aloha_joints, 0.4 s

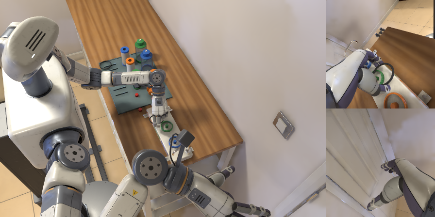R joints 56 109 -20 129 57 -81 131, 435 -504 666, 88 0 -48, 6 -99 12, 96, tips 15 -12 123, 21 106 124, 4 106 125, -13 107 122, -28 104 102. L joints 24 21 -29 87 66 -92 -80, 459 111 87, 1 -1 -100, 33 95 -1, 58, tips 15 -10 124, 24 -83 125, 7 -83 126, -10 -41 64, -21 -39 58. Torso joints 899. Base. Camera 183 -637 1269, 23 54 -81, 93 -37 1
[0.411, 0.364, -0.502, 1.518, 1.155, -1.608, -1.394, 0.60, 0.015, -0.010, 0.124, 0.024, -0.083, 0.125, 0.007, -0.083, 0.126, -0.010, -0.041, 0.064, -0.021, -0.039, 0.058, 0.984, 1.900, -0.354, 2.255, 0.998, -1.410, 2.284, 1.00, 0.015, -0.012, 0.123, 0.021, 0.106, 0.124, 0.004, 0.106, 0.125, -0.013, 0.107, 0.122, -0.028, 0.104, 0.102, 0.899, 0.000, 0.000, 0.000]

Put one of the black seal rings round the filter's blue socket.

[0.554, 0.171, -0.628, 1.321, 1.080, -1.524, -1.331, 0.57, 0.015, -0.012, 0.124, 0.024, -0.082, 0.125, 0.007, -0.082, 0.125, -0.010, -0.041, 0.064, -0.021, -0.039, 0.059, 0.984, 1.900, -0.353, 2.255, 0.999, -1.410, 2.283, 1.00, 0.015, -0.012, 0.123, 0.021, 0.106, 0.124, 0.004, 0.106, 0.125, -0.013, 0.107, 0.122, -0.028, 0.104, 0.102, 0.899, 0.000, 0.000, 0.000]
